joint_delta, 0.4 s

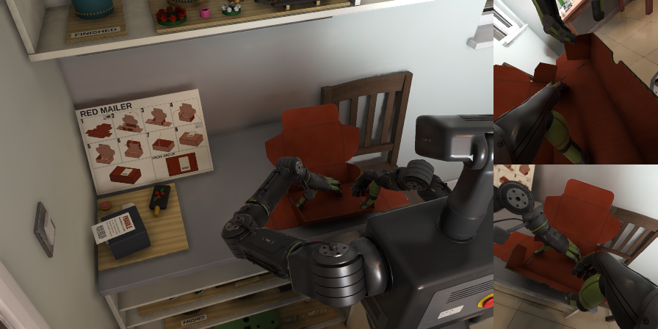R joints 25 21 -35 137 19 -103 64, 393 -56 886, 3 38 -92, 100 -9 0, 36, tips 15 21 124, 21 72 125, 4 73 126, -13 73 122, -27 76 109. L joints 59 25 -68 79 85 -61 -44, 506 23 777, 3 -2 -100, -8 100 -2, 96, tips 15 36 105, 21 -130 107, 4 -131 108, -13 -131 105, -31 -125 83. Torso joints 363. Base. Camera -335 487 1794, 72 -19 -66, -29 -96 -3

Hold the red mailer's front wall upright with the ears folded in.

R451500440478417566508501t500500500i500500500m500500500r500500500l500500500 L498501501499502501497500t501500501i500500500m500502501r500500500l500500500 B500500500
